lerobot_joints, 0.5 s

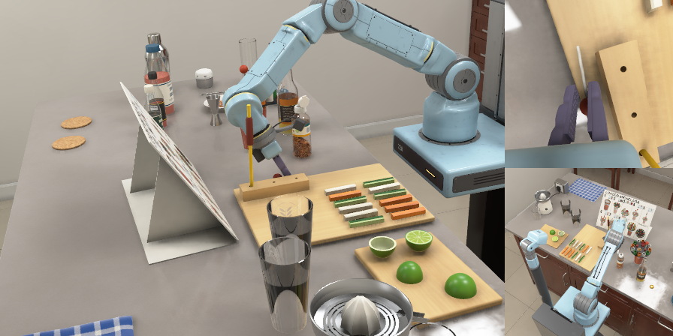R joints -2 53 17 77 -20 88 -10, 586 162 42, -43 22 -88, 10 98 19, 13. Torso joints 575. Base. Camera 930 1490 714, -18 -89 -43, -97 23 -8
{"j1.pos": -1.8, "j2.pos": 52.8, "j3.pos": 17.0, "j4.pos": 76.7, "j5.pos": -20.4, "j6.pos": 87.8, "j7.pos": -9.8, "grip.pos": 18, "t1.pos": 575.2, "forward.pos": 0.0, "left.pos": 0.0, "turn_left.pos": 0.0}

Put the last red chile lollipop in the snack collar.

{"j1.pos": -1.7, "j2.pos": 53.1, "j3.pos": 17.0, "j4.pos": 77.8, "j5.pos": -19.8, "j6.pos": 86.1, "j7.pos": -9.4, "grip.pos": 0, "t1.pos": 575.2, "forward.pos": 0.0, "left.pos": -0.1, "turn_left.pos": 0.0}
